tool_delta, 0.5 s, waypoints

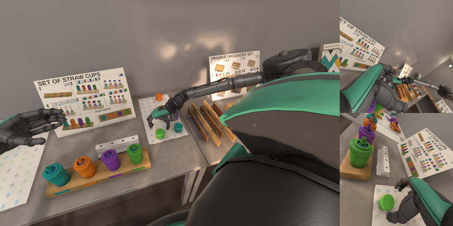R -48 536 470, 0 100 0, -98 1 21, 68, tips 15 6 124, 24 88 125, 6 88 125, -10 40 66, -22 39 59. L -309 272 239, 99 6 13, 13 -2 -99, 82, tips 15 2 124, 21 -95 125, 4 -95 125, -12 -96 122, -27 -93 108. Base. Head -44 42. Camera 613, 1 68 73, 100 -1 0

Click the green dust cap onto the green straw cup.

R502498535500500500492t500504500i500498500m500498500r500500500l500500500 L500500500500500500499t500500500i500501500m500500500r500500500l499496498 B500500500 E501500
